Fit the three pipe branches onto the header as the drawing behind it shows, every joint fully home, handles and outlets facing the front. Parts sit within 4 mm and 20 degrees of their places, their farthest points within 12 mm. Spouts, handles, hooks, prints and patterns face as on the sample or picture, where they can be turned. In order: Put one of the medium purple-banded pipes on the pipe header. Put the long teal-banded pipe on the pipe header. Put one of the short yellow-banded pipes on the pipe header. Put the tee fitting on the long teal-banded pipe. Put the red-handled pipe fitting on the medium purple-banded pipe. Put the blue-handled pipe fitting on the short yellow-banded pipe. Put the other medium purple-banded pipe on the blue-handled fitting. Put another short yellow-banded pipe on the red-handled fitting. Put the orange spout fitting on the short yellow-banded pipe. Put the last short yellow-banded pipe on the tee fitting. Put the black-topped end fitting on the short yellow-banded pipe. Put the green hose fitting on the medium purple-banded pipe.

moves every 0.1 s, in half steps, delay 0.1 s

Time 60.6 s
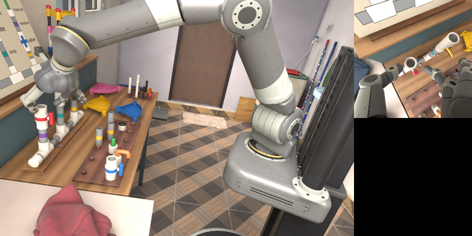C525 R414581430455583534555495584053t500462676i530617663m500538678r470617663e536492397

R593528478500474500500
R597540476500470500500
R596542474498466501500
R594542475498464501500
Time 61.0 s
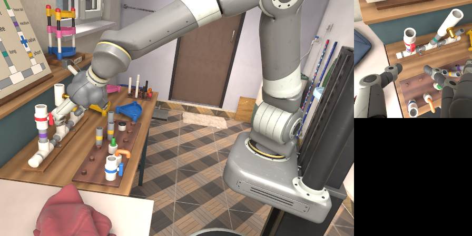C525 R434587424448582524535495593054t500461676i530624658m500538678r470624658e553480402

R595542477500464500500
R595542477499466498500
R592542476499468498500
R582542478500474500500
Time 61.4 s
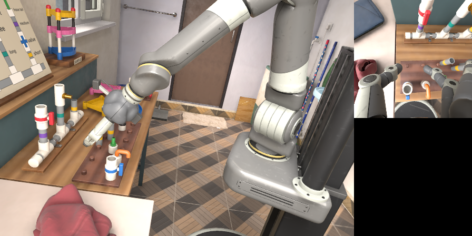C525 R455596419443582508509496600054t500460676i530624657m500538678r470624657e566473412

R570540479500480500500
R547536488499486498500
R523530496
R508518499499498498500
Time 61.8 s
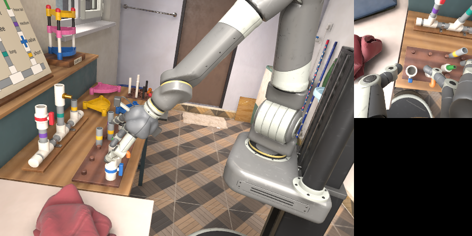C525 R468605415442582500495496600054t500460676i530624657m500538678r470624657e571472415

hold
hold
hold
R500508500t500503500m500497500
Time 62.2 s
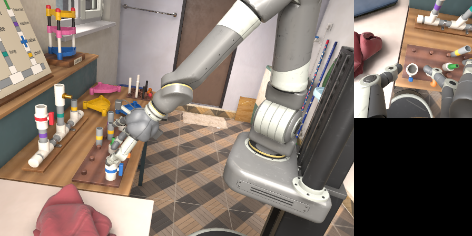C525 R469606415443582500494496600054t500460676i530624657m500538678r470624657e569472414

R501518502t500504500m500495500
R501524502t500504500m500495500
R500524500t500504500m500495500
R501518502t500504500m500495500
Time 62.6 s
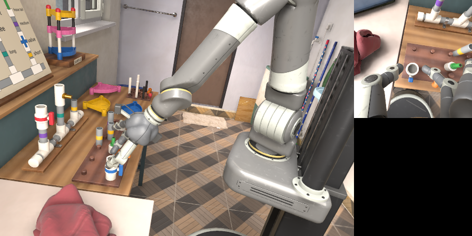C525 R469610415443582500494496600046t500464676i530624657m500533678r470624657e567473412

R501512502t500504500m500495500
R500508500t500504500m500495500
R499504498t500504500m500495500
R500502500t500504500m500495500
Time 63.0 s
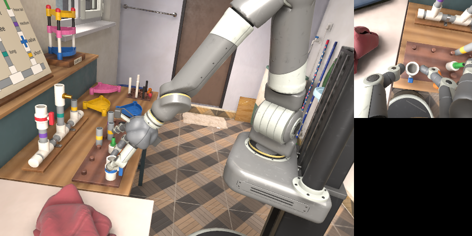C525 R469613415443582500494496600037t500468676i530624657m500528678r470624657e563474410

Rt500504500m500495500
Rt500504500m500495500
Rt500504499m500492497
Rt500515495i500496504m500477490r500496504
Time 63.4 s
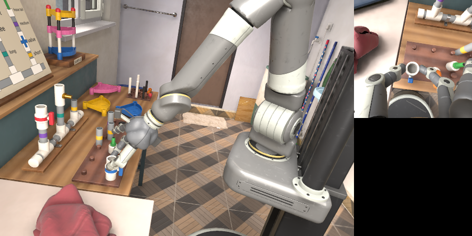C525 R469613415443582500494496600029t500471676i530624657m500524679r470624657e563474410

R500498500t500525490i500493506m500463481r500493506
R500484500t500527488i500493506m500461479r500493506
R500466500t500528488i500492506m500461480r500492506
R496444506t500527489i500492506r500492506
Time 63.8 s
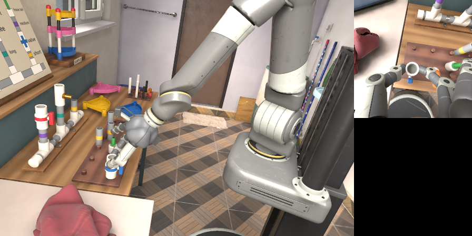C525 R469611415443582500494496600026t500473675i530618663m500521677r470618663e565474411

R493432514i500492506r500492506
R493448519i500492505r500492505
R490474518
R488488517
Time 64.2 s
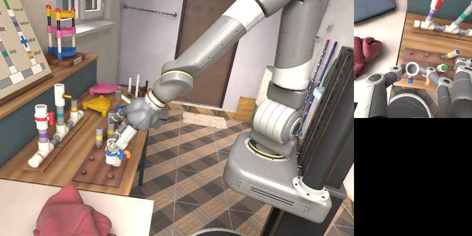C525 R468599418443582500494496600026t500473675i530607670m500522677r470607670e574470421

R489488518i500495503r500495503
R489486520i500493503r500493503
R490486518
R490486518i500496502r500496502
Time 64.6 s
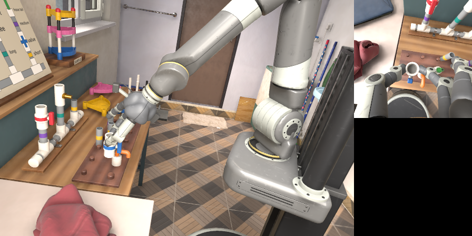C525 R465596422443582500494496600026t500473675i530600674m500522677r470600674e575470425

R491486519i500495502r500495502
R485488529
R478490539
R475490546
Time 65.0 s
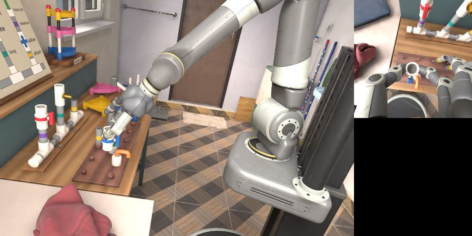C525 R462594428443582500494496600026t500473675i530595676m500522677r470595676e575470426

R473490552
R464490567
R454486582
R451484590e460510523
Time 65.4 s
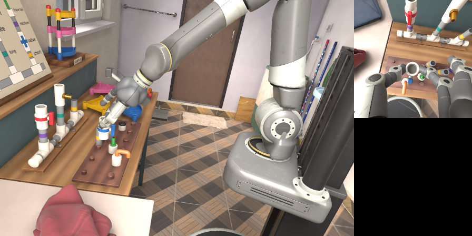C525 R454591441443582500494496600026t500473675i530594676m500522677r470594676e570471430

R452484592e458512523
R451484590
R450484593
R451482595501500502500
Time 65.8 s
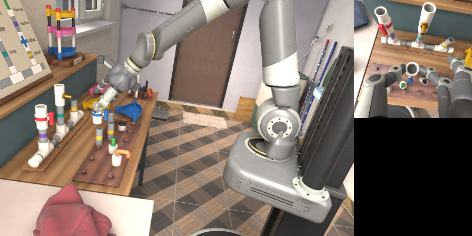C525 R443588462443582499494497600026t500473675i530594676m500522677r470594676e561474436

R452484592
R451484590
R451484590
R456486581
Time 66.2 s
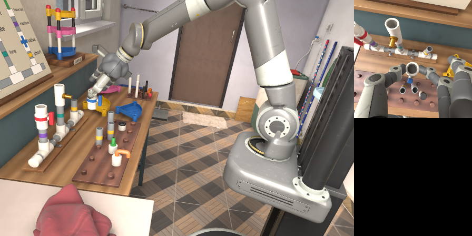C525 R432584482443582499493497600026t500473675i530594676m500522677r470594676e550479444

R462486572501500502500
R473490552
R482494532
R491494515
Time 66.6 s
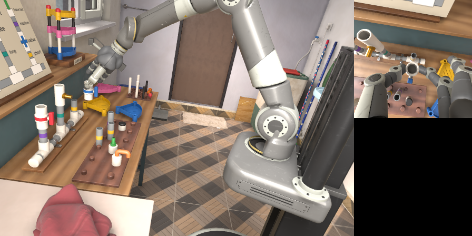C525 R424582496443582499493497600026t500473675i530594676m500522677r470594676e542485451

R498498505
hold
hold
R483500497
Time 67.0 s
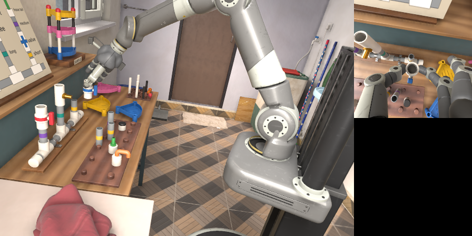C525 R424582498442582499493496600026t500473675i530594676m500522677r470594676e541486452

R465500496500498500500
R449506494
R442510493
R453514493502500499500
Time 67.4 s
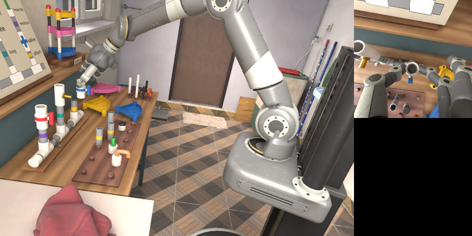C525 R415582497443582499492496600026t500473675i530594676m500522677r470594676e536489453

R473516499
R489512500
R498506501
R502506499
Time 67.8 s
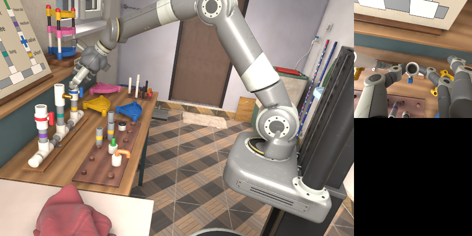C525 R409585496443582499492496600026t500473675i530594676m500522677r470594676e530494453

R502506499
R500508500
R500512500
R502514499
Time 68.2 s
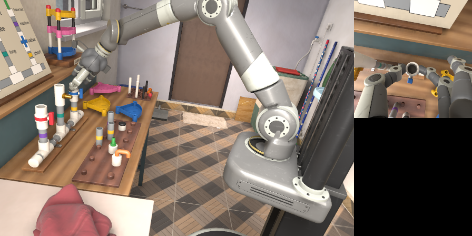C525 R410587496443582499492495600026t500473675i530594676m500522677r470594676e530494453

R502518499
R500518500
R500514500
hold
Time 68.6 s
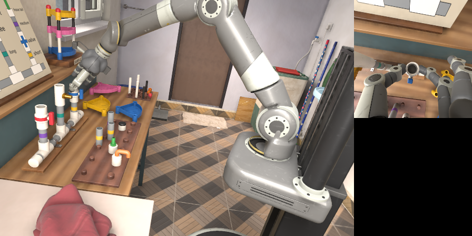C525 R410588496442582499493495600025t500473675i530594676m500522677r470594676e530494454

hold
R500516500
R502522499
R502526499
R502528499
R502528499
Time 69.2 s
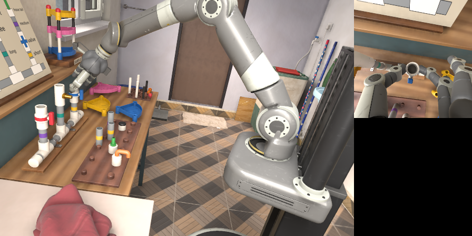C525 R410588496442581500493495600025t500473675i530594676m500522677r470594676e530494454

R502532499
R500536500
R500534500
R502534499
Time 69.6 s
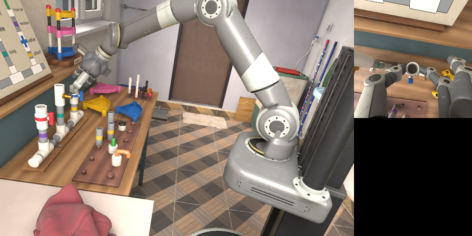C525 R410590496442581499493495600025t500473674i530594676m500522677r470594676e530495454

R502532499
R502534499
R500534500
R502534499
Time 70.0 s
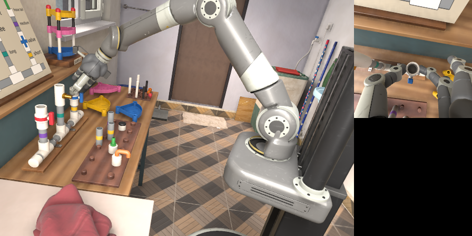C525 R410592496442581500492495600025t500473674i530594676m500522677r470594676e529495455

R502536499
hold
R502538499
hold
hold
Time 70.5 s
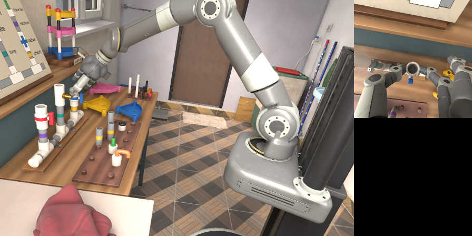C525 R410593496441581500493495600025t500474674i530594676m500522677r470594676e529496455

R500516500t500513496m500478492
R500500500t500501500m500499500
R498498501t500499500m500501500
R500498500t500498500m500502500
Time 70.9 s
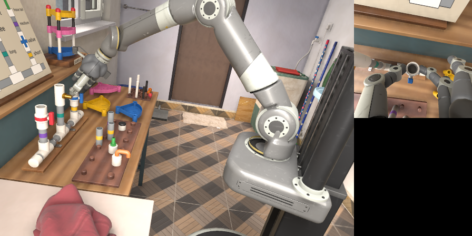C525 R410592496443582499492496600028t500472675i530594676m500524677r470594676e529496455

Rt500497500m500502500
R502496499t500494500i500509496m500507500r500509496
R508484499t500492500i500519490m500508500r500519490
R519472498t500495501i500520489r500520489
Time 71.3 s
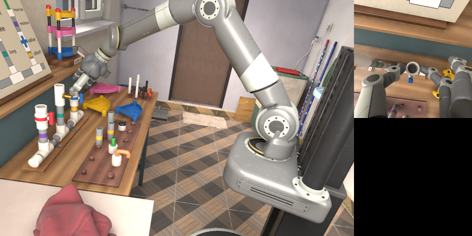C525 R410592496443582499492496600038t500468675i530599674m500529677r470599674e529495454

R544474491500506500500t500498501i500516489r500516489
R570484484500514500500i500512491m500501501r500512491
R585502475500524500500i500505496r500505496
R594520471499532498500i500509492r500509492
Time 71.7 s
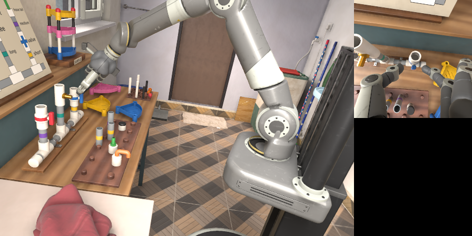C525 R422587494442582504500495600046t500464676i530618663m500533678r470618663e537488450

R593532469499536498500i500505496r500505496
R592536470500536500500i500504496r500504496
R584536473500532500500i500502498r500502498
R569536478499526498500
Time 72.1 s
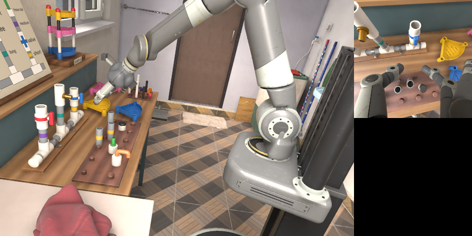C525 R442594487445581519526496596046t500464676i530624658m500533678r470624658e549479439

R544534487499516498500
R522532495499508498500
R508518499
hold
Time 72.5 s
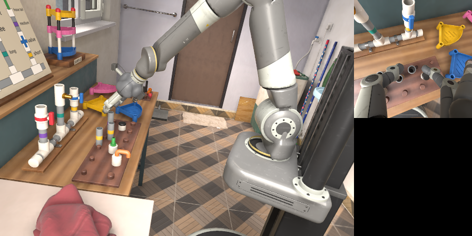C525 R451600485448582524537497593046t500464676i530625657m500533678r470625657e552477434

hold
R500502500
hold
R500502500t500504500m500495500
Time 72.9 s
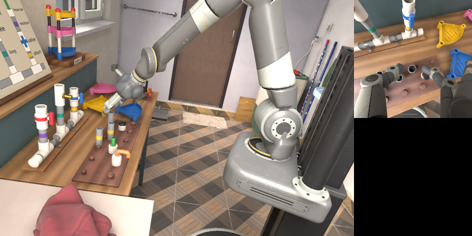C525 R451600485448582524537496593046t500464676i530625657m500533678r470625657e551477434

R500508500t500505500m500494500
R500518500t500505500m500494500
R500524500t500505500m500494500
R500524500t500505500m500494500
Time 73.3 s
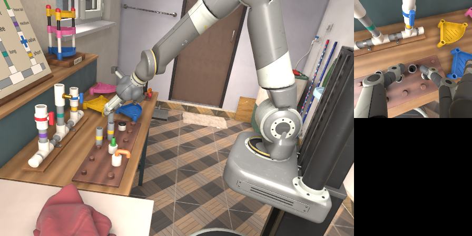C525 R451602485448582524537496593036t500468676i530625657m500528678r470625657e550478435

R500518500t500505500m500494500
R500512500t500505500m500494500
R500508500t500505500m500494500
Rt500505500m500494500
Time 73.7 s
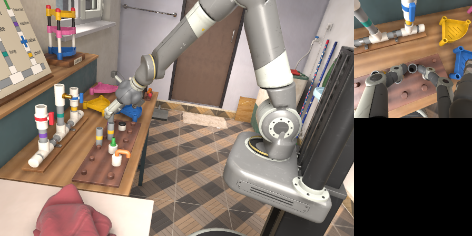C525 R451607485448582524537496593024t500474676i530625657m500521678r470625657e548479438

R501502502t500504499i500499501m500492497r500499501
Rt500515494i500494505m500476489r500494505
R500502500t500524489i500493506m500463479r500493506
Rt500527487i500492506m500460477r500492506
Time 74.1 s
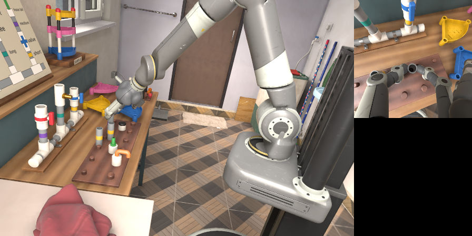C525 R451607485448582524537496593018t500476676i530621660m500518678r470621660e548479438

Rt500527487i500492506m500459477r500492506
R500498500t500527488i500492506r500492506
R500486500i500492505r500492505
R498470501i500492505r500492505
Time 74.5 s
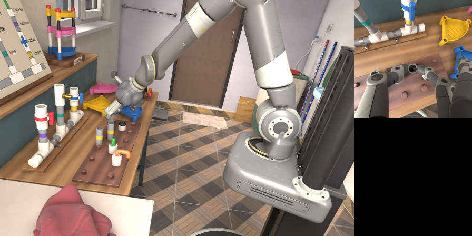C525 R451607485448582524537497593017t500477675i530612667m500518678r470612667e548479438

R493450503i500492505r500492505
R485434505502498499500i500492505r500492505
R470426507502496499500i500492504r500492504
R453422512500496500500
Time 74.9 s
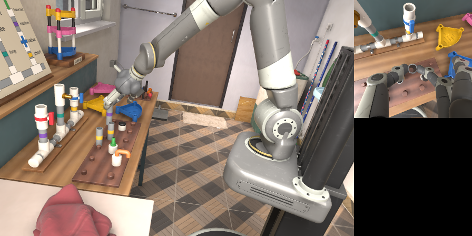C525 R449597485448582524536496593017t500477675i530603672m500518678r470603672e552477432

R442424517500496500500i500496502r500496502
R438428519500494500500i500496502r500496502
R436428518500494500500
R438430517500494500500
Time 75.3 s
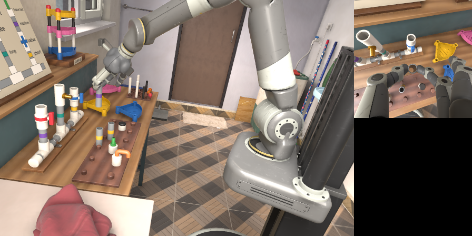C525 R436578489447582521532496595017t500477675i530596676m500518678r470596676e550478430

R443438515
R454450514501496502500
R467464510
R478476505
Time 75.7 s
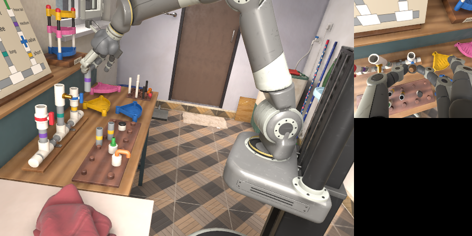C525 R424565492446582520529496596017t500477675i530595677m500518678r470595677e544481431

R490488502
R496496502
R501498502
hold
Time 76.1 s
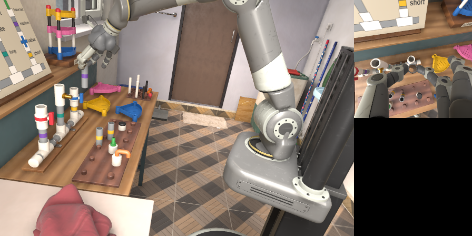C525 R422563493446582520529496596017t500477675i530595677m500518678r470595677e542482431

R498500501
R486502504
R471504509
R455506512
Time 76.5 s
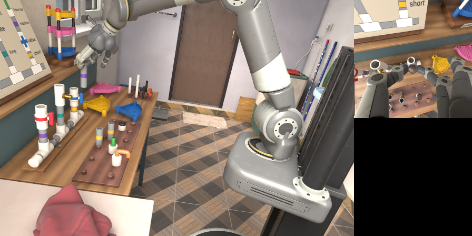C525 R421563493446582520529496596017t500477675i530595677m500518678r470595677e541482431

R447508513
R458514510
R478518505
R493512503
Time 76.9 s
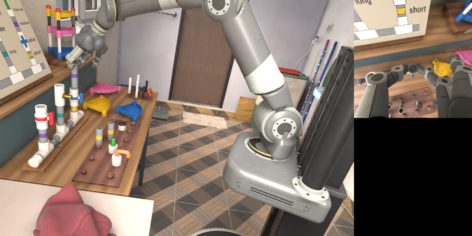C525 R410566496447582520529496596017t500477675i530595677m500518678r470595677e532489434

R498506501
R500506500
R502508499
R503510501
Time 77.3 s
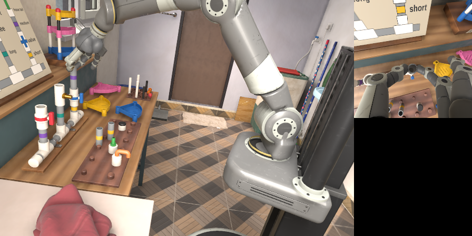C525 R410568496446582520529496596017t500477675i530595677m500518678r470595677e531490434

R500510500
R500514500
R500516500
hold
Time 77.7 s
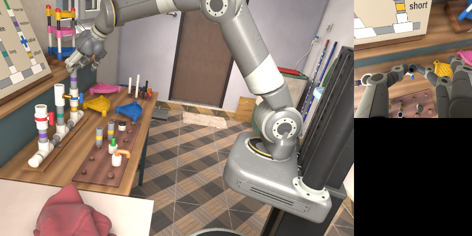C525 R410569496446582520529496596017t500477675i530595677m500518678r470595677e530490434

hold
hold
R500508500
R500514500
